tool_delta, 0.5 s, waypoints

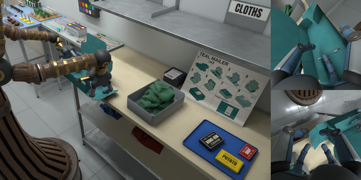R -189 745 964, -20 91 37, 29 -30 91, 70, tips 0 -44 179, 33 -4 181, 0 45 179, -44 0 179. L -368 810 1294, 68 52 -52, -61 0 -79, 170, tips 0 110 177, 15 0 179, -1 -79 180, -47 1 178. Base. Camera 1733, 2 61 79, 100 -4 0

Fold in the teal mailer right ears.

R500500500500500500501t500500500i500500500m500500500r500500500 L496503503500502499487t500505501i500500499m506510498r484496502 B500500500
